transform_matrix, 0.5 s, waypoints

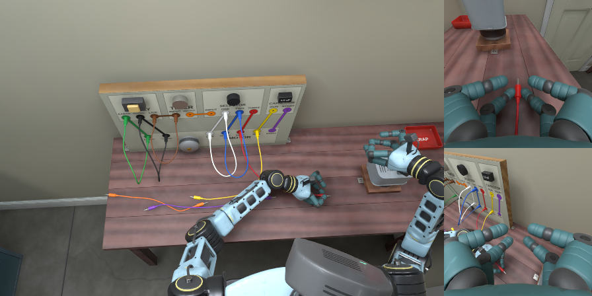R 470 -292 1140, 78 45 -43, 50 -87 0, 25, tips 19 -21 109, 19 21 110, -19 17 131, -19 -16 131. L 421 -224 840, -13 -90 -42, -99 14 0, 25, tips 19 20 109, 19 -21 109, -19 -12 133, -19 12 132. Base. Camera 29 167 1996, 46 -3 -89, -6 -100 0
right matrix: 0.370 0.497 0.785 0.470 0.210 -0.868 0.450 -0.292 0.905 -0.002 -0.426 1.140; gripper: 0.025; thumb: 0.019 -0.021 0.109; index: 0.019 0.021 0.110; middle: -0.019 0.017 0.131; ring: -0.019 -0.016 0.131
left matrix: -0.059 -0.990 -0.126 0.421 -0.421 0.139 -0.896 -0.224 0.905 0.000 -0.425 0.840; gripper: 0.025; thumb: 0.019 0.020 0.109; index: 0.019 -0.021 0.109; middle: -0.019 -0.012 0.133; ring: -0.019 0.012 0.132
base: 0.000 0.000 0.000

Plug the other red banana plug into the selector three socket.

right matrix: 0.372 0.498 0.784 0.470 0.215 -0.867 0.449 -0.291 0.903 0.002 -0.430 1.140; index: 0.019 0.020 0.110; ring: -0.019 -0.017 0.132
left matrix: 0.164 -0.925 0.343 0.446 -0.397 -0.380 -0.835 -0.170 0.903 0.001 -0.430 0.939; gripper: 0.024; middle: -0.020 -0.005 0.129; ring: -0.020 0.005 0.130
